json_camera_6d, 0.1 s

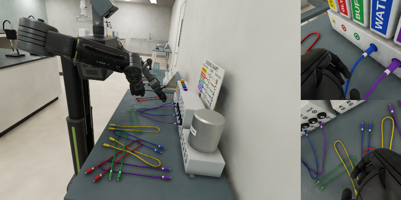R -60 -63 770, -21 -11 97, 33 92 18, 11, tips 14 23 91, 15 56 92, 5 37 62, -8 34 55, -18 33 50. L 127 19 1353, 29 95 7, -37 18 -91, 11, tips 14 -23 90, 14 -56 91, 6 -37 63, -8 -34 56, -18 -33 50. Base. Camera 628, 9 -91 -41
{"right": {"position": [-0.060, -0.063, 0.770], "rotation": [0.918, -0.363, 0.161, 0.334, 0.925, 0.181], "gripper": 0.011, "thumb": [0.014, 0.023, 0.091], "index": [0.015, 0.056, 0.092], "middle": [0.005, 0.037, 0.062], "ring": [-0.008, 0.034, 0.055], "little": [-0.018, 0.033, 0.050]}, "left": {"position": [0.127, 0.019, 1.353], "rotation": [0.884, -0.242, -0.400, -0.365, 0.177, -0.914], "gripper": 0.011, "thumb": [0.014, -0.023, 0.090], "index": [0.014, -0.056, 0.091], "middle": [0.006, -0.037, 0.063], "ring": [-0.008, -0.034, 0.056], "little": [-0.018, -0.033, 0.050]}, "base": [0.000, 0.000, 0.000]}

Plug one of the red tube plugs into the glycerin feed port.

{"right": {"position": [-0.060, -0.063, 0.770], "rotation": [0.918, -0.364, 0.160, 0.335, 0.925, 0.180], "gripper": 0.011, "thumb": [0.015, 0.023, 0.090], "index": [0.015, 0.055, 0.092], "middle": [0.005, 0.037, 0.062], "ring": [-0.009, 0.034, 0.055], "little": [-0.018, 0.033, 0.051]}, "left": {"position": [0.109, 0.006, 1.359], "rotation": [0.810, -0.180, -0.558, -0.541, 0.140, -0.830], "gripper": 0.011, "thumb": [0.015, -0.022, 0.090], "index": [0.015, -0.056, 0.091], "middle": [0.005, -0.036, 0.063], "ring": [-0.008, -0.034, 0.055], "little": [-0.018, -0.033, 0.049]}, "base": [0.000, 0.000, 0.000]}
